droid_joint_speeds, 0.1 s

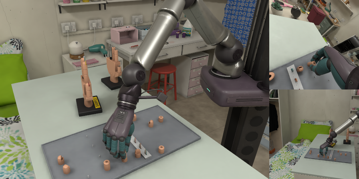R joints -18 48 26 84 2 18 -36, 521 409 45, 0 0 -100, 43 90 0, 10, tips 15 33 124, 21 58 126, 4 59 125, -12 52 121, -28 55 110. Torso joints 617. Base. Camera 503 921 528, -3 -89 -46, -100 3 0

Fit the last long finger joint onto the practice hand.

[0.01, -0.12, 0.01, -0.04, 0.01, 0.15, 0.03, 1.00, 0.000, 0.000, 0.000, -0.004, -0.014, -0.007, 0.000, 0.000, 0.000, 0.000, 0.000, 0.000, 0.000, 0.000, 0.000, 0.000, 0.000, 0.000, 0.00]
